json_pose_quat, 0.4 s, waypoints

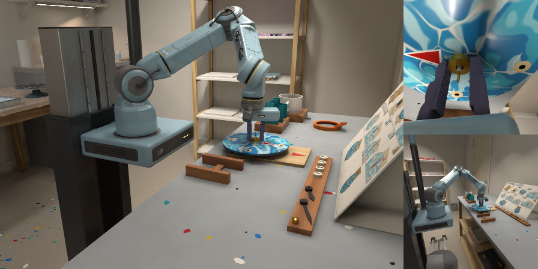R 482 4 50, 0 1 -100, -92 -38 0, 24. Base. Camera 766 -926 364, -42 86 -30, 90 43 -1
{"arm": {"position": [0.482, 0.004, 0.050], "rotation": [0.003, -0.831, 0.556, 0.002], "gripper": 0.024}, "base": [0.000, 0.000, 0.000]}

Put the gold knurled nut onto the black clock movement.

{"arm": {"position": [0.481, 0.003, 0.049], "rotation": [0.002, -0.831, 0.557, 0.002], "gripper": 0.039}}
